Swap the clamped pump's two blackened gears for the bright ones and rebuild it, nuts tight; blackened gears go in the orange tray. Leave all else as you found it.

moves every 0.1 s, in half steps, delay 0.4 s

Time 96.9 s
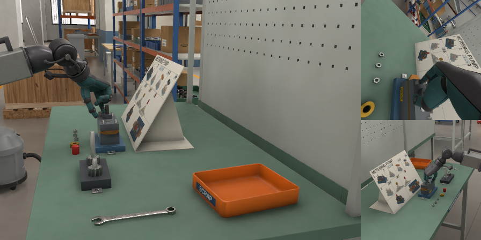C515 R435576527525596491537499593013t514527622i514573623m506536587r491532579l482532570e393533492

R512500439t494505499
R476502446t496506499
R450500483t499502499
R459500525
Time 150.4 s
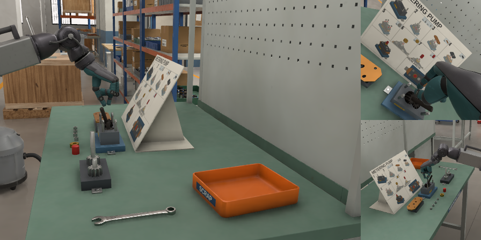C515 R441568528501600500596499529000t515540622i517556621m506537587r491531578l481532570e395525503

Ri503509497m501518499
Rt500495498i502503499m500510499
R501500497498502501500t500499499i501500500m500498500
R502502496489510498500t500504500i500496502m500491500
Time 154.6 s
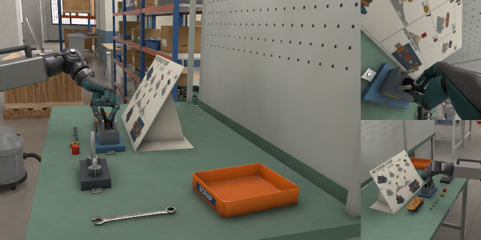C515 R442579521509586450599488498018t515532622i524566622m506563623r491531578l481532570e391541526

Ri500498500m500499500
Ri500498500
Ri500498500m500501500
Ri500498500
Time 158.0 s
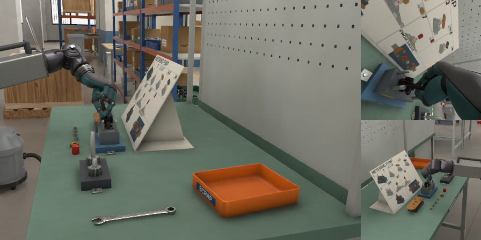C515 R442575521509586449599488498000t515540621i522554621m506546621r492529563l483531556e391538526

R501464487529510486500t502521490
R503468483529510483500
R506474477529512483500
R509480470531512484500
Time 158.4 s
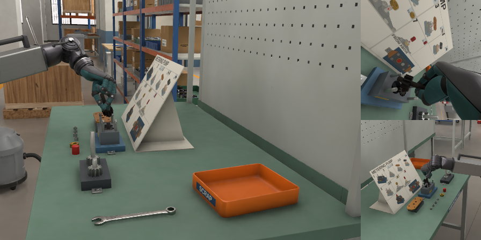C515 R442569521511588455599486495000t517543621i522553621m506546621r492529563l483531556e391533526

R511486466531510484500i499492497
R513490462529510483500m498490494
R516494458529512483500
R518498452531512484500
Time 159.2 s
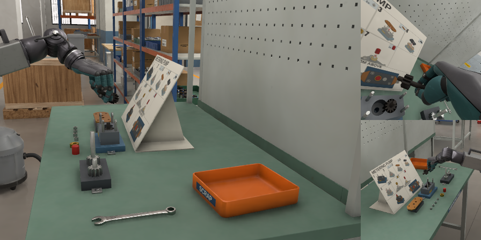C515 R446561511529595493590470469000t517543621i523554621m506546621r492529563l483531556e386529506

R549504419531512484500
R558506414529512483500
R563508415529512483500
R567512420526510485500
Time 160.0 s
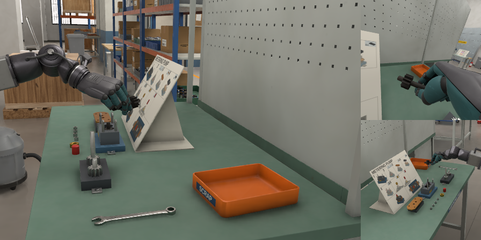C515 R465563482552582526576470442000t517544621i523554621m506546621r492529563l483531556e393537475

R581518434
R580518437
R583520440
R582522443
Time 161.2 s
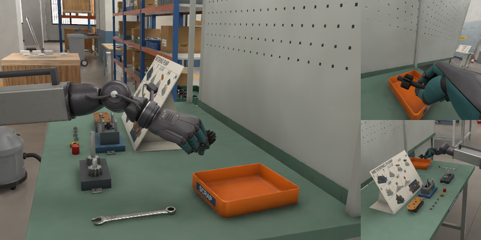C515 R516576442555579529574471439000t517544621i524553621m506545621r492529563l483531556e439548442

R543520481
R541518482
R532514486
R521510491
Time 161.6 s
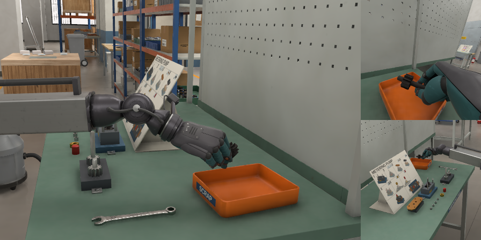C515 R527580437555579529574471439000t517544621i524553621m506545621r492529563l483531556e452553436

R511504495
hold
hold
hold
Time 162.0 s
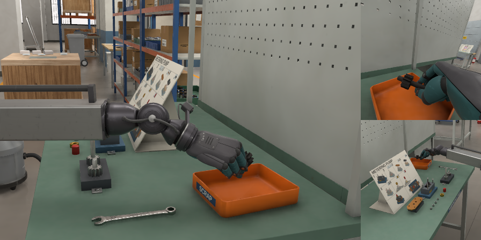C515 R535585433554579529574471439000t517544621i524553621m506545621r492529563l483531556e460556433

hold
hold
R497498499
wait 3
R499508498489500505500
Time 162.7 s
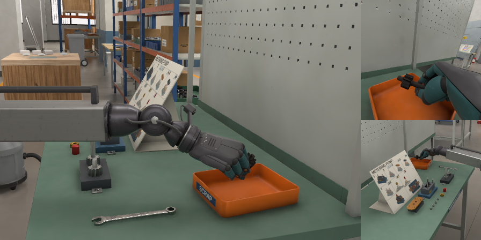C515 R536585433555579529574471439000t517544621i524553621m506545621r492529563l483531556e462557433

R499520498481500511500
R501522497476500514500
R501520497474500515500
R500520500473500513500
R500522500476500511500
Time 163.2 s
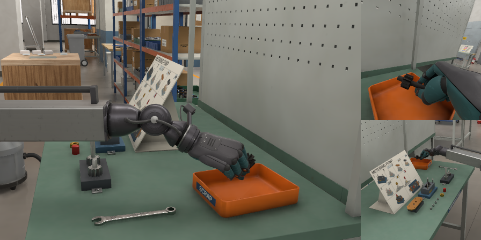C515 R536586433554580526574470440000t517544621i524553621m506545621r492529563l483531556e462557434

R499522498486500507500
R499516498
R499508498
hold
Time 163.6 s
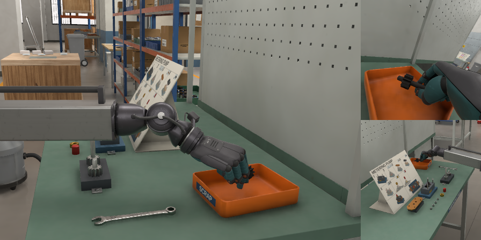C515 R536591432545589510577467446000t517544621i524553621m506545621r492529563l483531556e465558438

hold
hold
Rt500511495i499496499m499495497
R500500500t499500500i499500500m500501500r499500500l499500500
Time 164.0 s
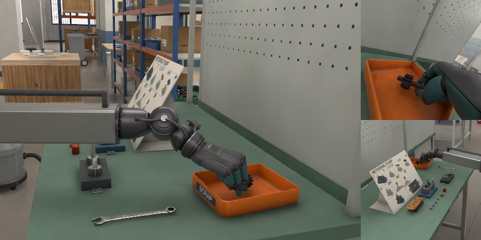C515 R536595432542591505579466448000t517544621i524553621m506545621r492529563l483531556e466561440

Rt500499500i500501500r500500499l500500499
Rm501501500r501500500l501500500
Rt500500499i500501500m500501500r501500500l501500500
Rt500500499i500501500m500502500
Rt500497499i500505501m500506500r499500501l500500501
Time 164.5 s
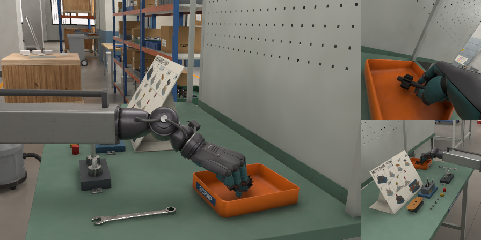C515 R536595432542591505579466448000t517542621i524555621m505546621r492529563l482531556e466561440

Rt499491500i500509502m501513502r499499505l500500506
Rt498486500i501514501m501517502r499502511l500500510
Rt498482500i500512501m500517502r499501508l500501511
Rt499487500i500506500m500512501l500500504
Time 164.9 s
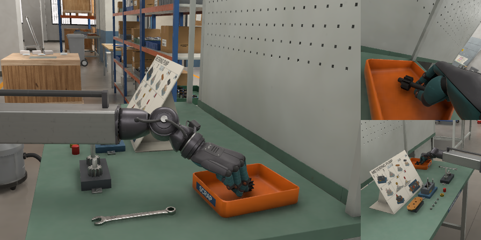C515 R536595432542591505579466448000t517539621i524556622m506548621r493529563l483531556e466561440

Rt500497500m500506500r500501503l500501502
Rt500503501r500501503l500501502
Rt500505501
Rr500501503l500501505
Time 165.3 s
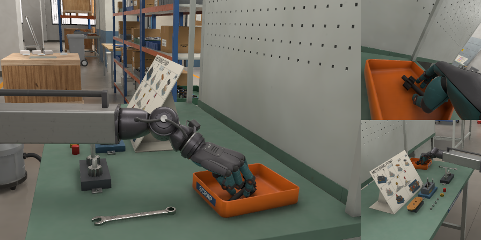C515 R536595432542591505579466448025t515526621i525569624m506564623r492529573l482531564e466561440

Rt500501500
hold
Rl500500501
hold
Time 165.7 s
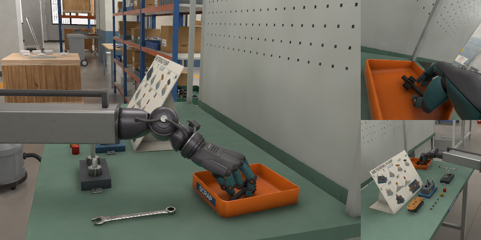C515 R536595432542591505579466448030t515525622i524570623m506570623r492531577l482532568e466561440

R501488497
R501468497
R500444500500498500500
R500424500499496503500
R496412508501494504500
R487404523501490504500
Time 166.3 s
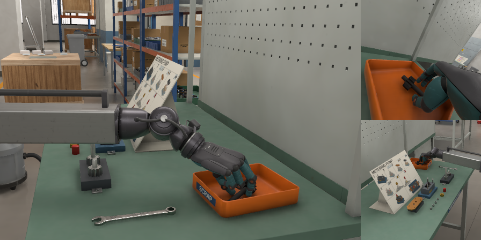C515 R536595432542591505579466448031t515525622i524570623m506570623r492531579l482532570e466560440

R473414547499488506500
R461440567497486507500
R451468581498486508500
R444488585498484508500
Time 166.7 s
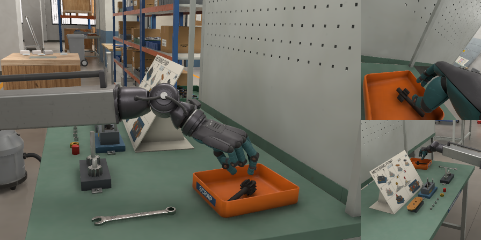C515 R535580432541591506580467450031t515525622i524570623m506570623r492531579l482532570e466547439

R441496588498482508500
R438498584499482510500
R439500581498482511500
R436500581498480511500
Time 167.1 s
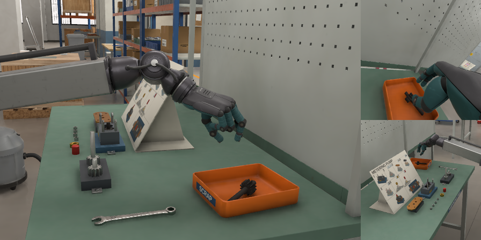C515 R529567443536593508585470457031t515525622i524570623m506570623r492531579l482532570e459533448

R434500578497480509500
R433500573497480509500
R432500572495478511500
R432500567495478511500
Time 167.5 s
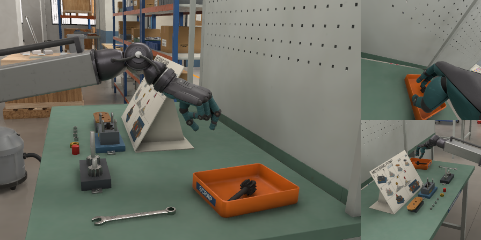C515 R515566462529595510592475469031t515525622i524570623m506570623r492531579l482532570e449531460

R431500565495480511500
R428500562495480511500
R427498560495480511500
R426498559495480511500
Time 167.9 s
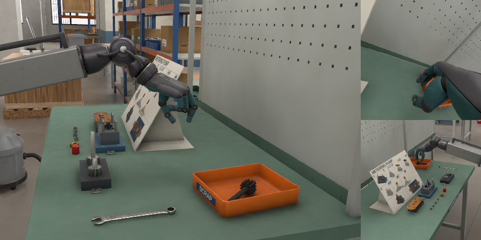C515 R499566481520597510597481485031t515525622i524570623m506570623r492531579l482532570e438529470

R426500554494480509500
R425502550494482509500
R425500550496482508500
R424500548494482506500
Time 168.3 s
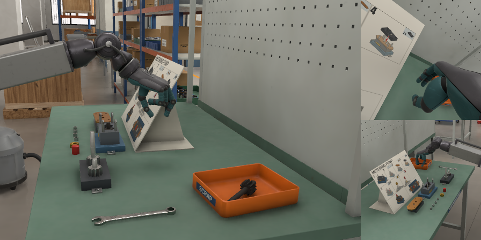C515 R485566493513599509599487499031t515525622i524570623m506570623r492531579l482532570e427527479

R425500543494484506500
R423504539494486506500
R425516535496488505500
R433536530496490505500
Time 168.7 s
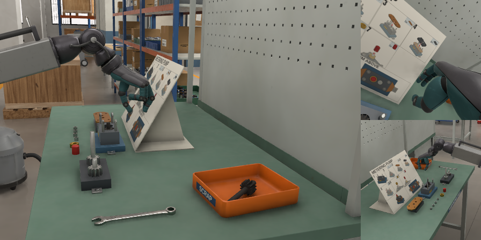C515 R467566507506600505599493515031t515525622i524570623m506570623r492531579l482532570e415525486

R454546521498492504500
R478548510
R496534501499498503500
R502516499
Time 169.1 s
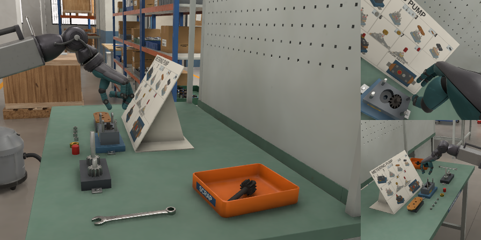C515 R450567515503600501597497525031t515525622i524570623m506570623r492531579l482532570e402526492

R503502498
hold
hold
hold
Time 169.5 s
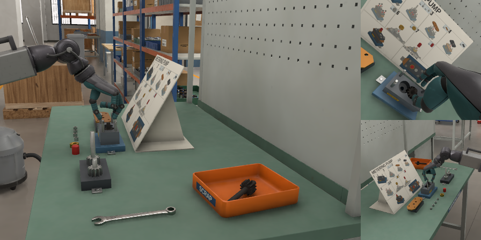C515 R443576518501600500596499529031t515525622i524570623m506570623r492531579l482532570e396533494

hold
hold
R503500498
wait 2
R501500497
hold
R501502497t500502500i499497500m500498500
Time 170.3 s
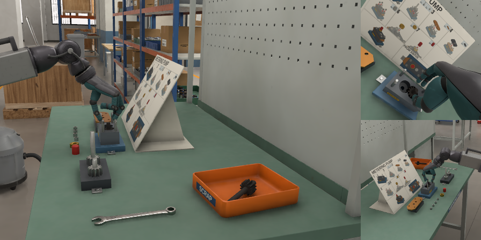C515 R444577518501600500596499529031t515525622i524570623m506570623r492531579l482532570e397533494

R501514497t500505500i499494500m500495500
R501524497502500499500
R503528498t500502500i500497500m500498500
R503526498t500507498i500495499m500497499r500500498l500500499
R502516499t500501500i500499500m500499500r500500499l500500501
Rt500503499i500498499m500498499l501500500
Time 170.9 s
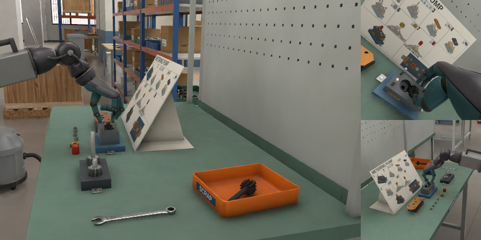C515 R444578518501600500596500529027t515526622i524568623m506568623r492531579l482532570e397534494

Rt501507498i500497499m500496499r500499497l501500498
Rt500499501i500501500m500500501r499500500l500500501
Ri500501501l500500501
Rt499499502i500499500m500498501r500500501
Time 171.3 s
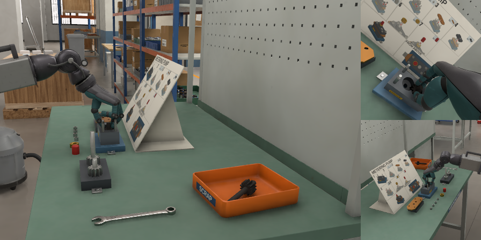C515 R444583518501600500596499529017t515532621i523563623m506564622r492531578l482532570e397539494

Rt500503501m500495500
R501500497t500504500i500496499
Rt500505500i500499500m500495500
Rt500505500m500499500
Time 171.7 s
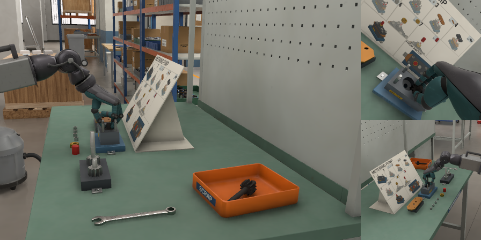C515 R444583518501600500596499529015t515533622i523563623m506563623r491531578l482532570e397539494

Rt499500500
Ri500498499
Ri500496499m500500499
Ri500498500
